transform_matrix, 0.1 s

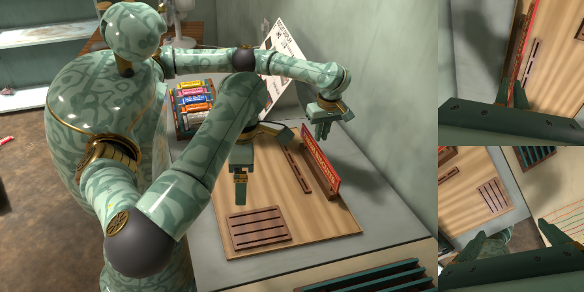R 370 -244 314, 0 0 -100, 0 -100 0, 110. L 635 92 147, 0 -1 -100, -97 -23 0, 12. Base. Camera 357 -734 838, -4 75 -66, 100 3 -3
right matrix: 1.000 0.000 -0.001 0.370 0.000 -1.000 -0.001 -0.244 -0.001 0.001 -1.000 0.314; gripper: 0.110
left matrix: 0.231 -0.973 -0.002 0.635 -0.973 -0.231 -0.012 0.092 0.011 0.005 -1.000 0.147; gripper: 0.012
base: 0.000 0.000 0.000

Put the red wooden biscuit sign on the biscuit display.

right matrix: 1.000 0.000 -0.001 0.370 0.000 -1.000 0.000 -0.244 -0.001 0.000 -1.000 0.314
left matrix: 0.231 -0.973 0.004 0.632 -0.973 -0.231 -0.007 0.093 0.007 -0.002 -1.000 0.137; gripper: 0.024
